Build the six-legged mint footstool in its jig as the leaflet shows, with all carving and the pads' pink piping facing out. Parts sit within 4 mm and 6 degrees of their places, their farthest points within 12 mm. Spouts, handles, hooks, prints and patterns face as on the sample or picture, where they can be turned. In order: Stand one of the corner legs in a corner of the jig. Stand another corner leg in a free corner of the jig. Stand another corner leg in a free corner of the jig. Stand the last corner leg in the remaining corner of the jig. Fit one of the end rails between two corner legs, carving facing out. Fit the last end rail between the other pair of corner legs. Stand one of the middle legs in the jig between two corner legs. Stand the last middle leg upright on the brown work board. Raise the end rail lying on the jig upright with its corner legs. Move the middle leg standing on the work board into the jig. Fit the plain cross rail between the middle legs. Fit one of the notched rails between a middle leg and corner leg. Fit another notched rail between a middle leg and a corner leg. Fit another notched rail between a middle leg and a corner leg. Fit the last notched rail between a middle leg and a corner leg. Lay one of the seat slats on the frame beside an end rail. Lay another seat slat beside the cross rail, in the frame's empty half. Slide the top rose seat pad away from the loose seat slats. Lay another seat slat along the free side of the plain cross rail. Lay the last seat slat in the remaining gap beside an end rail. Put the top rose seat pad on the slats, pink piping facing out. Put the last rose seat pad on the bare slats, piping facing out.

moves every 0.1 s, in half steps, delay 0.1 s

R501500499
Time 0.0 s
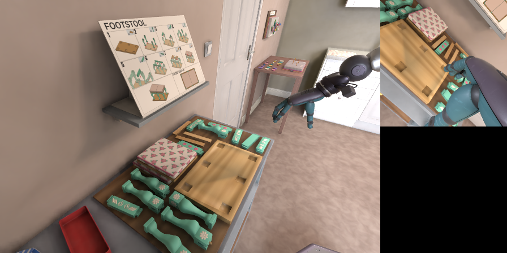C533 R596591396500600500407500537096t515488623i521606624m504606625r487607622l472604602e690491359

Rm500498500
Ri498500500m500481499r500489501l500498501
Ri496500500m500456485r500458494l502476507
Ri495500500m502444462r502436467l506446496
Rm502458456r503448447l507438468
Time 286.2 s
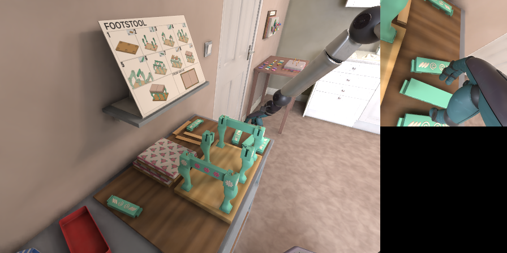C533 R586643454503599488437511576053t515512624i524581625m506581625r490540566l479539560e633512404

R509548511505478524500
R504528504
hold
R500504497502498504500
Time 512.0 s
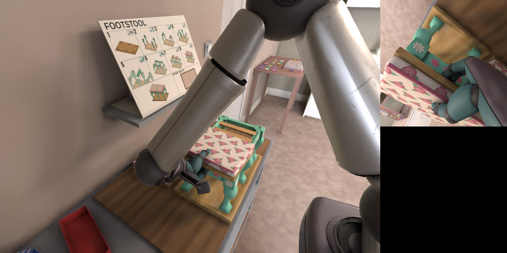C533 R514602359558504581497600497030t516523624i524568625m506568625r490543555l478542551e531498323

R501524499
R501518499
hold
hold
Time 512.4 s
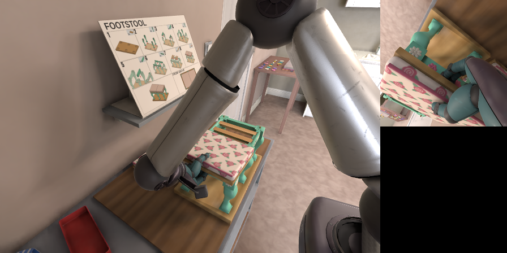C533 R513606359559504581498600496030t516523624i524568625m506568625r490543555l478542551e528501324

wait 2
R501500501t502524493i498489497m499488496
Rt500508498i499496499m500496498
Rt500499500i500501500m500501500
Rt500497500i501503500m500503500
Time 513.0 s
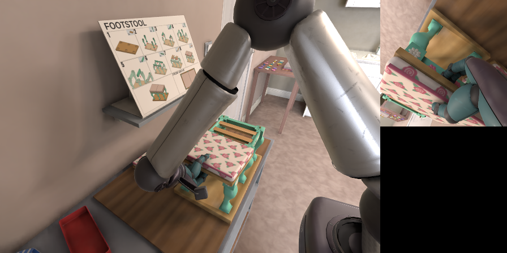C533 R513606359559504581498600496032t515522624i524569625m506569625r490543555l478542551e527502324

Rt500495500i500505500m500505500
R503500500499500501500t500490500i500511500m500511500r500498504l500498503
Rt500493500i500508500m500509500r500499503l501497505
Rt500496500m500505500r500498507l501498506
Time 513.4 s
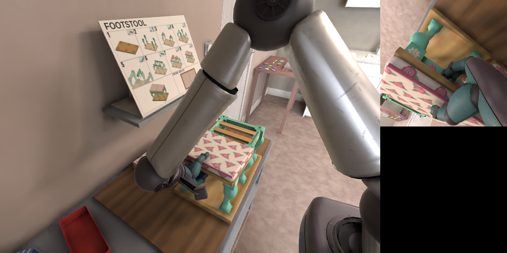C533 R513606359559504581498600496043t515517624i524575625m506575625r490542556l478542551e527502324

Rt500501500r500499504
R501498499t500501500l500500504
Rr500500502l500500502
Rr500500502l500500502
Rr500500502
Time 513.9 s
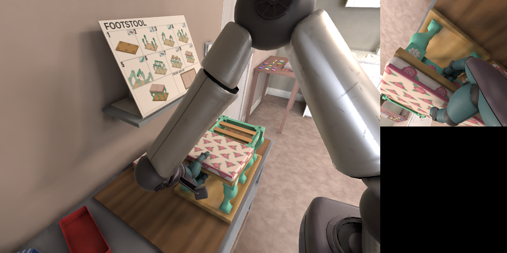C533 R513606359559505581498600496051t515514624i524580625m506580625r490540563l478539559e528501324

Rr500500502
Rr500500502
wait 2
R509498487496500504500
R519496474490500508500
R526492459486500512500e538468497
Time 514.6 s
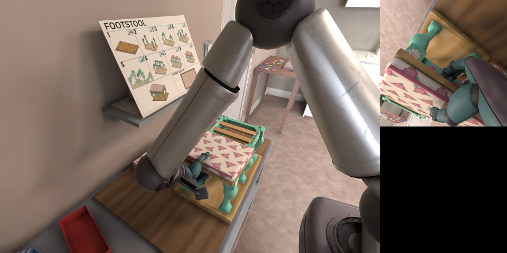C533 R514606358559506581497600495051t515514624i524580625m506580625r490540566l478540559e528501324

R531492455482500514500
R529492456484500515500
R524494462486500512500
R517496475490500508500
